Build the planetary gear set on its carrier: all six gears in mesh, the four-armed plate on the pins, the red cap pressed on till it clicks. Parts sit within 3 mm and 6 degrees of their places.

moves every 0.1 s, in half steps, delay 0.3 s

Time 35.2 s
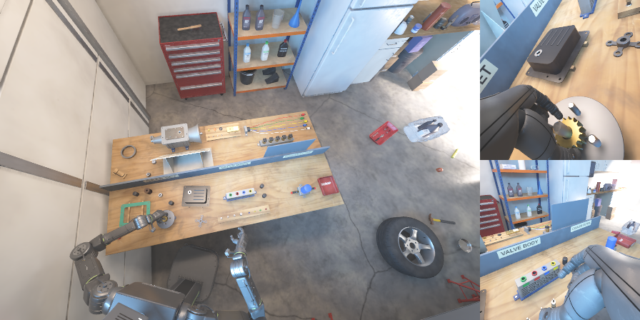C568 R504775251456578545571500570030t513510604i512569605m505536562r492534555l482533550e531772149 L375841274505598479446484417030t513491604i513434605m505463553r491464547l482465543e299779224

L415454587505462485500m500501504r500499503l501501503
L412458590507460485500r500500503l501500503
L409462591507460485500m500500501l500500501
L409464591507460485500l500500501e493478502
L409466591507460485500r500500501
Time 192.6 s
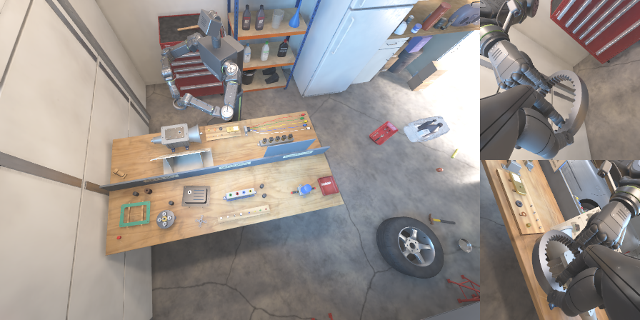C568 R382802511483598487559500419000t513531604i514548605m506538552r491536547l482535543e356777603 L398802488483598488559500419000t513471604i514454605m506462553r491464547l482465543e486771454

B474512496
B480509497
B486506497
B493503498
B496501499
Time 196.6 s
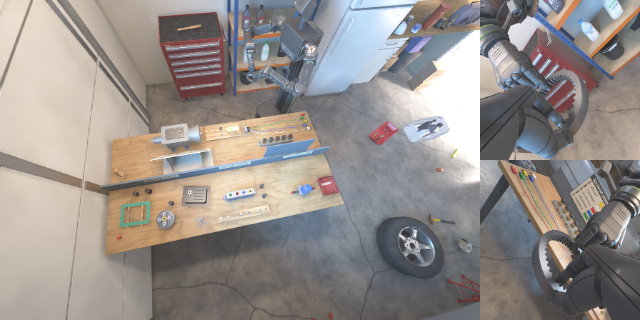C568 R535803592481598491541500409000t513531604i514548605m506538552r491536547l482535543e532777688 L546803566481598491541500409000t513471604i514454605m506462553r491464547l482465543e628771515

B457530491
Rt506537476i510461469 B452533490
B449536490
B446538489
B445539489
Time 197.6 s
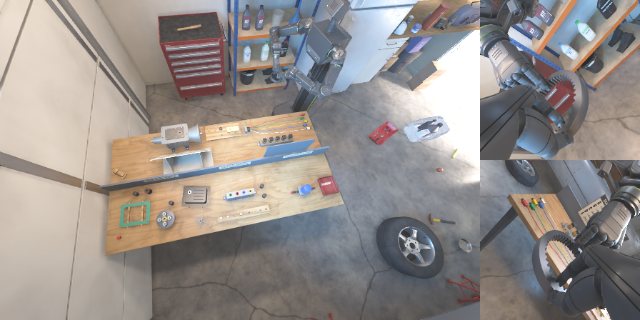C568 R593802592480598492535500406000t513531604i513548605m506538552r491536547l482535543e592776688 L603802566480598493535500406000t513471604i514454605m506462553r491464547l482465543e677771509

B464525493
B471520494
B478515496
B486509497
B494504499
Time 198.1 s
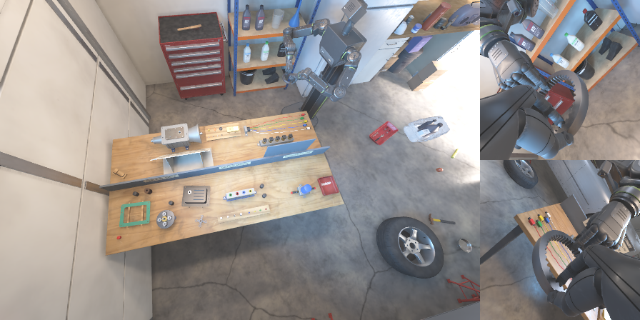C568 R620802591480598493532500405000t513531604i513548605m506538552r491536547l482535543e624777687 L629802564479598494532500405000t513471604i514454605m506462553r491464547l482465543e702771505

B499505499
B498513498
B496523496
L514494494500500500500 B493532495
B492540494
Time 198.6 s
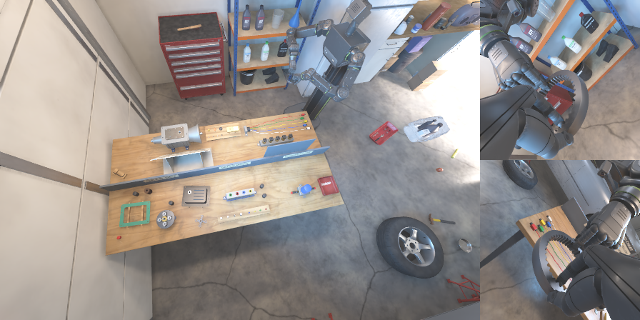C568 R625802590480598493531500405000t513531604i513548605m506538552r491536547l482535543e633777686 L634802564480598493531500405000t513471604i514454605m506462553r491464547l482465543e709771504

B490547492
B489553491
B488558490
B488561490
B488563489
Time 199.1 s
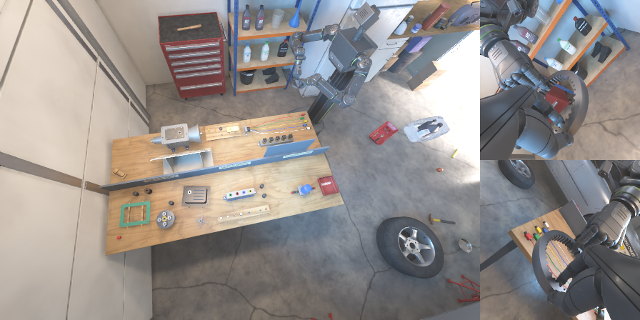C568 R637802575480598494529500404000t513531604i513548605m506538552r491536547l482535543e645776672 L645802548480598494529500404000t513471604i514454605m506462553r491464547l482465543e717771488

B487564489
B487563490
B488561490
B489557490
B489552491
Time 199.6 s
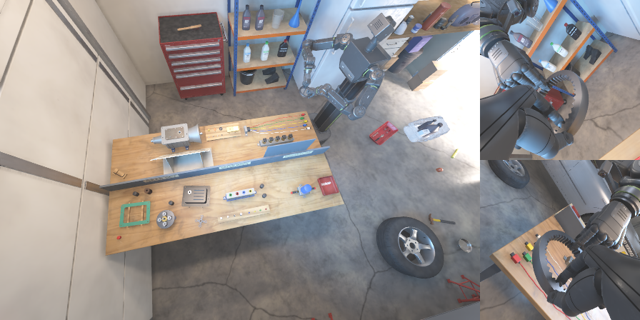C568 R655802550480598495525500403000t513531604i513548605m506538552r491536547l482535543e666776648 L662802523480598495525500403000t513471604i514454605m506462553r491464547l482465543e731771461

B490546493
B492540494
B494532495
B495522496
B497513497
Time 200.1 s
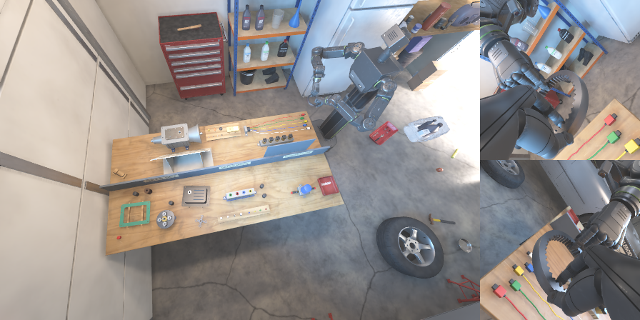C568 R669802528479598496521500402000t513531604i513548605m506538552r491536547l482535543e684776625 L675802501479598496522500402000t513471604i514454605m506462553r491464547l482465543e742771436

hold
B500503500
B500507499
B500514498
B499519497
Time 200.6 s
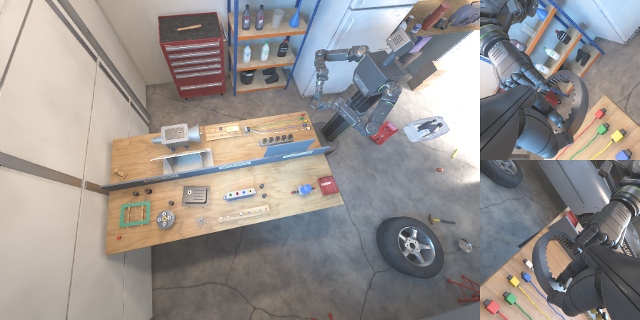C568 R673802522479598496520500402000t513531604i513548605m506538552r491536547l482535543e691776617 L679802495479598496521500402000t513471604i514454605m506462553r491464547l482465543e746771427

B499524496
B499528495
B499533494
B498537494
B498541493
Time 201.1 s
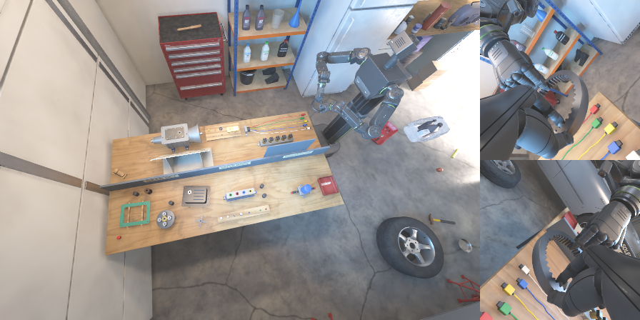C568 R676802514479598496519500402000t513531604i513548605m506538552r491536547l482535543e694777610 L681802487479598496520500402000t513471604i514454605m506462553r491464547l482465543e748771419

B499545493
B499549492
B498552491
B498556490
B498559490
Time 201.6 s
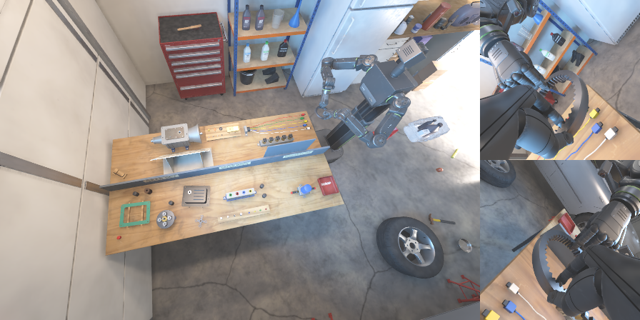C568 R682802497479598496517500401000t513531604i513548605m506538552r491536547l482535543e702776592 L687802469479598496517500401000t513471604i514454605m506462553r491464547l482465543e752771401

B498561490
B498563490
B498565489
B498567489
B498568489
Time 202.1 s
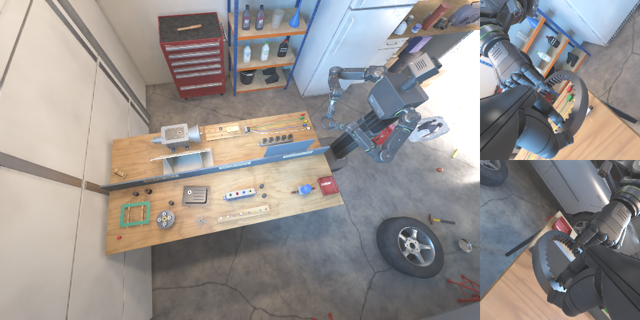C568 R691802470479598497513500401000t513531604i513548605m506538552r491536547l482535543e714776566 L694802442479598497513500401000t513471604i514454605m506462553r491464547l482465543e756771373

B498569489
B498569488
B498570488
B498569488
B498568489
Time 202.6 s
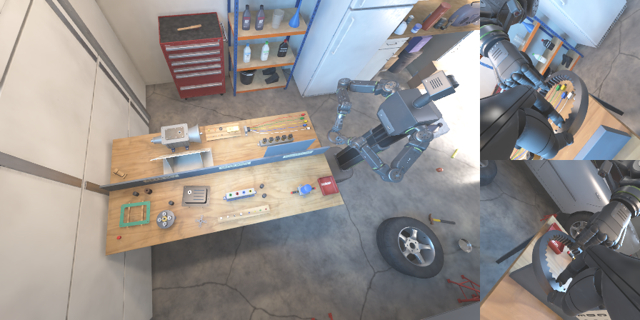C568 R699802439479598498509500400000t513531604i513548605m506538552r491536547l482535543e726776534 L701802411479598498509500400000t513471604i514454605m506462553r491464547l482465543e760771339

B498567489
B498566489
B498565489
B498562490
B498559490
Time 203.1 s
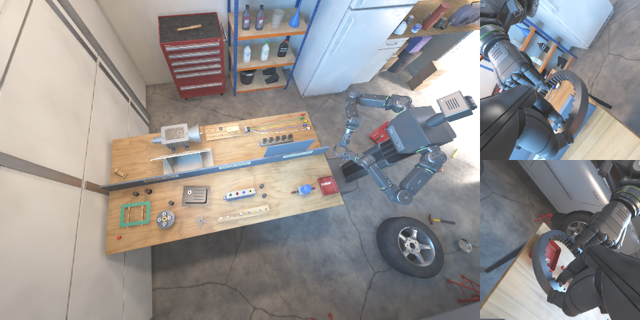C568 R706802407479598499504500400000t513531604i513548605m506538552r491536547l482535543e738776501 L707802379479598499505500400000t513471604i514454605m506462553r491464547l482465543e763771305

B498557490
B498554491
B498550492
B498547492
B499543493
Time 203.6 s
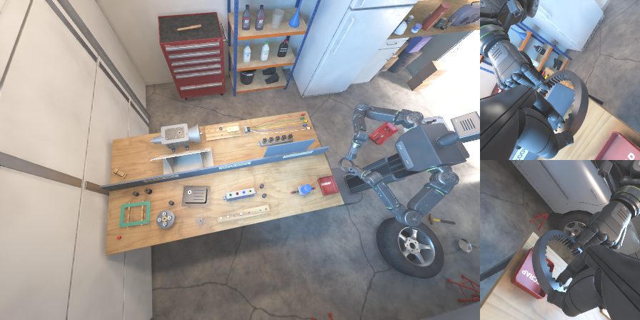C568 R711802379479598500500500400000t513531604i513548605m506538552r491536547l482535543e747776471 L711802351479598500501500400000t513471604i514454605m506462553r491464547l482465543e764771274

B499538494
Lt504464478 B499534494
B499530495
B499525496
B499520497
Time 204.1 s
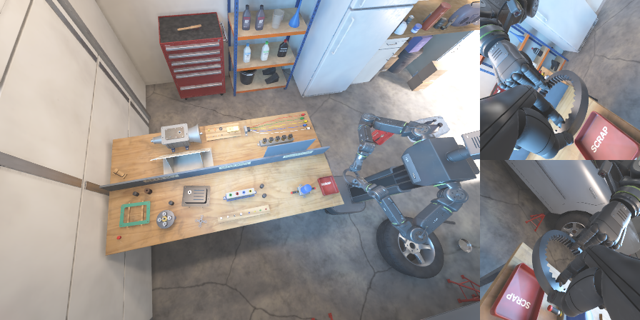C568 R714802358479598500498500400000t513531604i513548605m506538552r491536547l482535543e752776448 L714802330479598501498500400000t513471604i514454605m506462553r491464547l482465543e765771251

B499515497
B500510498
B500505499
B500504499
B501509498
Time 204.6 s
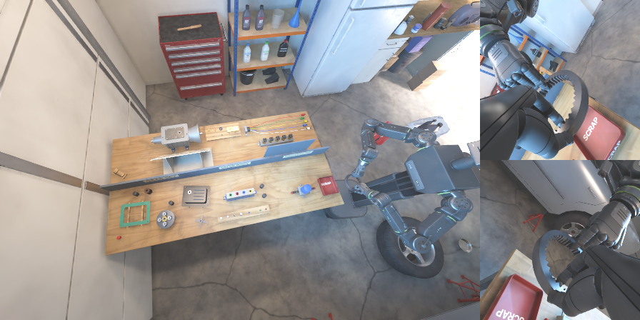C568 R716802348479598501496500400000t513531604i513548605m506538552r491536547l482535543e755776437 L715802320479598501497500400000t513471604i514454605m506462553r491464547l482465543e764771239

B502518497
B504528496
B505537494
B506544492
B507551491
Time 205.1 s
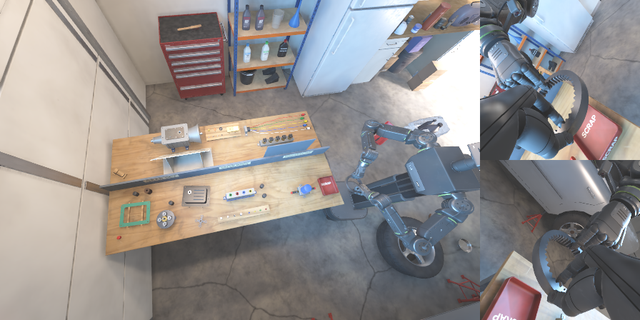C568 R715802345479598500496499400000t513531604i513548605m506538552r491536547l482535543e756776432 L714802317479598500496499400000t513471604i514454605m506462553r491464547l482465543e763771234

B507556491
B508559490
B509562489
B509564489
B508564489
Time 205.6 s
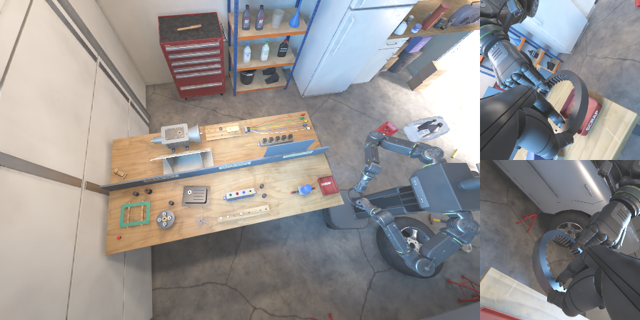C568 R713802320479598501492500400000t513531604i513548605m506538552r491536547l482535543e756776409 L711802293479598501493500400000t513471604i514454605m506462553r491464547l482465543e758771211

B508562489
B508559490
B508555491
B507550492
B506543492
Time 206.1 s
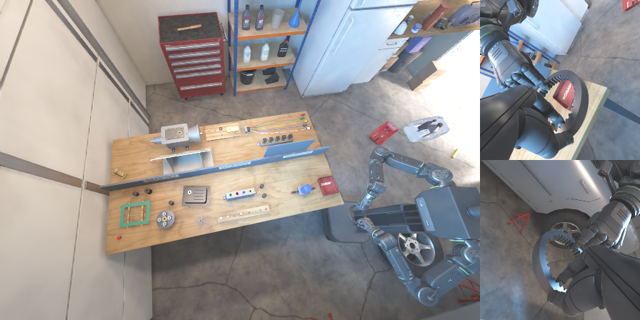C568 R709802290479598502488500401000t513531604i513548605m506538552r491536547l482535543e756777378 L706802262479598503488500401000t513471604i514454605m506462553r491464547l482465543e750771180

B505536494
L505496506 B503528495
B502519497
B501509498
hold
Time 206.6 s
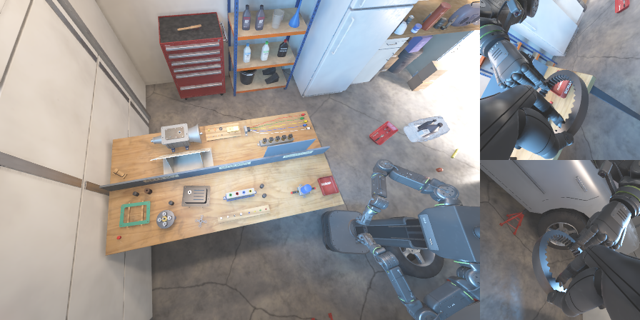C568 R706802269479598503486500401000t513531604i513548605m506538552r491536547l482535543e755776354 L701802241479598503486500401000t513471604i514454605m506462553r491464547l482465543e742771156

hold
hold
hold
hold
hold
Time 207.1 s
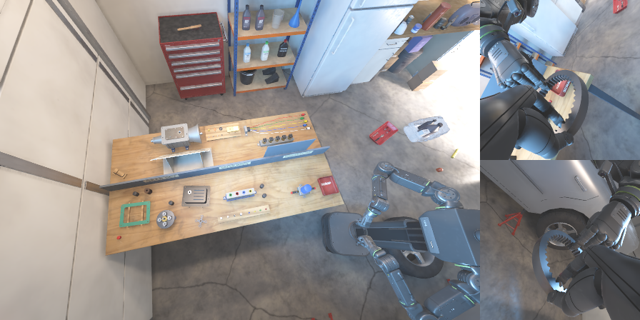C568 R705802267479598503485500401000t513531604i513548605m506538552r491536547l482535543e755776349 L701802240479598503485500401000t513471604i514454605m506462553r491464547l482465543e741771152

B504504499
B512509497
B520515495
B527521493
B534526492
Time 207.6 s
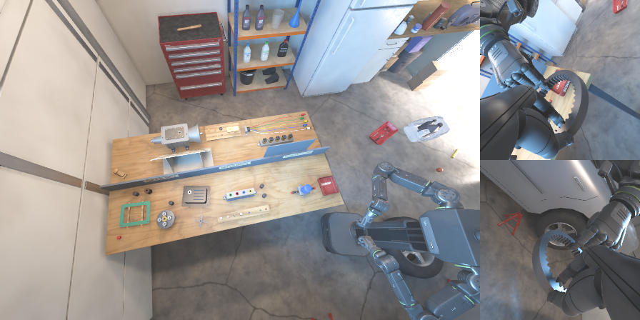C568 R705802267479598503485500401000t513531604i513548605m506538552r491536547l482535543e754777349 L700802239479598503485500401000t513471604i514454605m506462553r491464547l482465543e740771151

B540531490
B544534489
B548537488
B552539487
B554541486
